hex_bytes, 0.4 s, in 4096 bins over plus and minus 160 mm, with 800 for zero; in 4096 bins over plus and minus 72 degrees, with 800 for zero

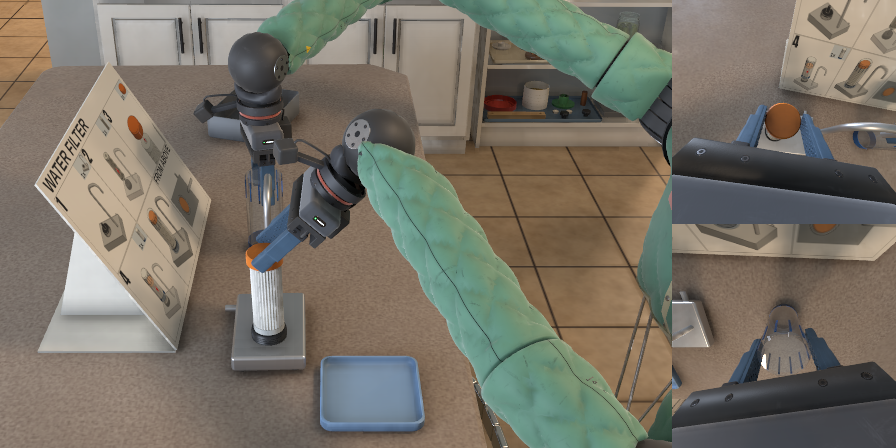R -110 668 1217, 0 100 0, -27 0 96, 58. L -87 616 955, -68 73 2, 3 0 100, 47. Camera 781, 0 52 86, 100 -1 0

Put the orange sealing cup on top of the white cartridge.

8008028008008008008F17E5802804800800800A85
